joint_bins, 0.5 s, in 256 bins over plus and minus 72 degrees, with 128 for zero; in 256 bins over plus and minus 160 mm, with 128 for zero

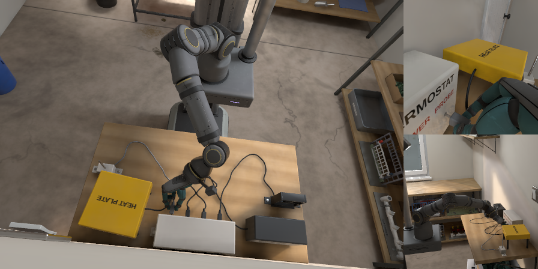R joints 39 57 60 88 73 -69 -25, 642 -90 49, 59 1 -80, 3 -100 1, 3, tips 14 27 105, 13 47 106, 6 38 54. Torso joints 497. Base. Camera 754 -69 751, -46 6 -89, -8 99 11

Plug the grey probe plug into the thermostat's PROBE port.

126 129 127 125 128 128 127 0 130 142 120 131 115 119 128 128 127 128 128 128 128
